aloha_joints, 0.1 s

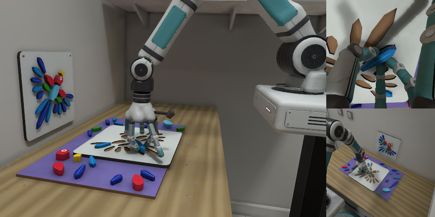R joints -9 36 113 0 31 -22, 537 73 42, 0 0 -100, 86 51 0, 18, tips 0 -18 146, 106 -35 135, 10 13 147, -9 13 147, -106 -35 135. Torso joints 689. Base. Camera 335 817 350, 17 -96 -23, -98 -18 5
[-0.151, 0.624, 1.972, -0.003, 0.544, -0.387, 0.11, 0.000, -0.018, 0.146, 0.106, -0.035, 0.135, 0.010, 0.013, 0.147, -0.009, 0.013, 0.147, -0.106, -0.035, 0.135, 0.689, 0.000, 0.000, 0.000]

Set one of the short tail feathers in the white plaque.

[-0.151, 0.626, 1.970, -0.002, 0.546, -0.385, 0.10, 0.000, -0.017, 0.146, 0.110, -0.036, 0.131, 0.010, 0.012, 0.146, -0.009, 0.012, 0.146, -0.110, -0.036, 0.131, 0.689, 0.000, 0.000, 0.000]
